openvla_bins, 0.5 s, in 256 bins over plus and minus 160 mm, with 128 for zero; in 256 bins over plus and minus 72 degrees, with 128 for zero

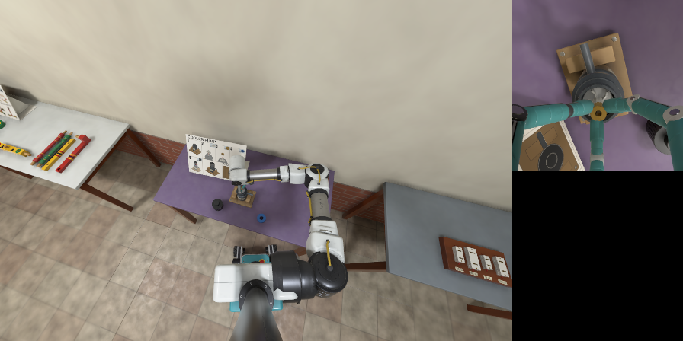R -92 110 1141, 0 48 88, -88 41 -22, 11, tips 0 -11 199, 11 7 199, -11 5 199. Base. Camera 1216, 0 -48 -88

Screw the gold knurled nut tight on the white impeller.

128 127 128 128 177 219 0 128 128 128 128 128 128 128 128 128 128 128 128
